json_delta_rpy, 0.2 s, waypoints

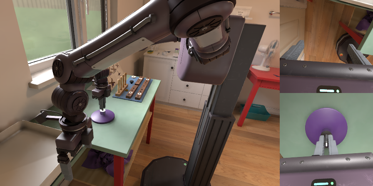R 515 40 73, 0 0 -100, -24 -97 0, 9. L 423 463 156, 0 0 -100, 0 -100 0, 110. Base. Camera 212 782 568, 11 -89 -45, -98 -16 7

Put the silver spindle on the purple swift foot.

{"right": {"position": {"x": -0.9, "y": 0.8, "z": -0.9}, "rotation": {"roll": 0.0, "pitch": 0.1, "yaw": 0.0}, "grip": 0.20}, "left": {"position": {"x": 0.1, "y": 0.4, "z": -0.2}, "rotation": {"roll": 0.0, "pitch": 0.1, "yaw": 0.0}}}
